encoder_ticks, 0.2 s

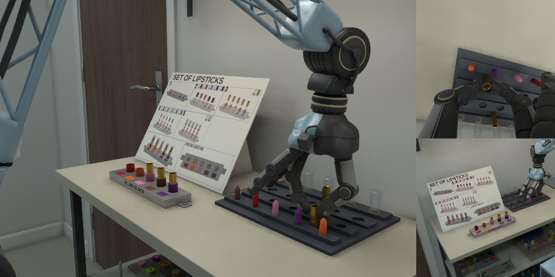R joints 6 16 -12 107 7 60 -119, 620 -141 52, -2 6 -100, -13 99 7, 9, tips 0 -16 175, 30 117 163, 0 16 177, -30 117 163. Torso joints 248. Camera -8 -517 327, 67 71 -21, 73 -69 0
2112,2225,1911,3267,2133,2729,698,9,0,-16,175,30,117,163,0,16,177,-30,117,163,248

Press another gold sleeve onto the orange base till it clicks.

2107,2203,1916,3251,2130,2763,706,0,0,15,157,30,109,169,0,-31,146,-30,109,169,248
